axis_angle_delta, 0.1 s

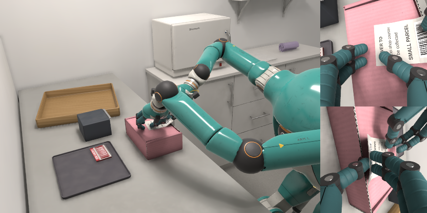R 526 -229 91, 75 38 -54, 57 3 82, 0, tips 0 -12 145, 12 2 146, -12 2 147. L 613 -190 90, 15 -63 -76, -97 3 -23, 17, tips 0 17 145, 12 -17 147, -12 -18 147. Base. Camera 794 752 598, -22 -88 -42, -96 26 -5

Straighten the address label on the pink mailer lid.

right position: 0.2 0.0 -0.1; rotation: 0.30 0.95 0.07 0.2; thumb: 0.0 0.5 -0.2; index: 0.0 -0.4 -0.2; middle: 0.0 -0.5 -0.2
left position: 0.5 0.3 -0.9; rotation: 0.97 -0.06 0.25 1.5; gripper: 2.5; thumb: 0.0 0.8 0.3; index: 0.0 0.0 -0.1; middle: 0.0 0.0 0.0
base: 0.0 0.0 0.0
